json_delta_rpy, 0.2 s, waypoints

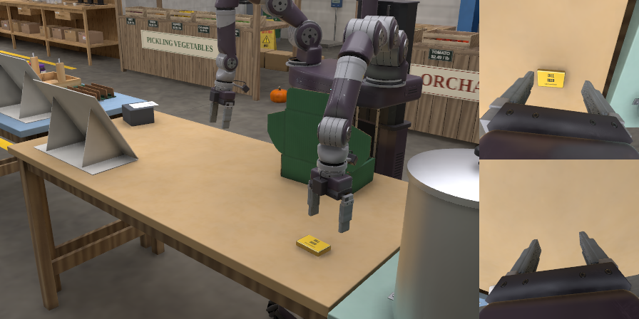R 370 -296 123, 17 -1 -99, 0 100 -1, 76. L 515 428 83, -1 -1 -100, -1 100 0, 94. Base. Camera 1312 1199 662, -53 -77 -36, -82 57 0

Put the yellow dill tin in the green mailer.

{"right": {"position": {"x": -2.6, "y": -1.8, "z": 0.5}, "rotation": {"roll": 0.1, "pitch": -0.2, "yaw": 0.0}}, "left": {"position": {"x": -2.4, "y": -1.4, "z": 2.5}, "rotation": {"roll": 0.1, "pitch": -0.3, "yaw": 0.0}}, "base": {"forward": 18.4, "left": 11.0, "turn_left": -2.3}}
